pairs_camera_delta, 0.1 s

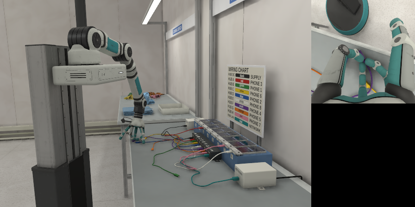R -139 244 1736, -15 98 -11, 52 17 84, 8, tips 0 -10 130, 94 -30 143, 8 9 132, -10 10 132, -94 -30 143. Base. Camera 1366, -3 -99 -16

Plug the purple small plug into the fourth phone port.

position x=-1 y=+3 z=-1 rotation rx=-0.3 ry=+0.0 rz=+0.3 grip=-3 thumb thumb_x=+0 thumb_y=+0 thumb_z=+0 index index_x=+0 index_y=+0 index_z=+0 middle middle_x=-3 middle_y=+0 middle_z=-1 ring ring_x=+3 ring_y=-1 ring_z=-1 little little_x=+0 little_y=+0 little_z=+0
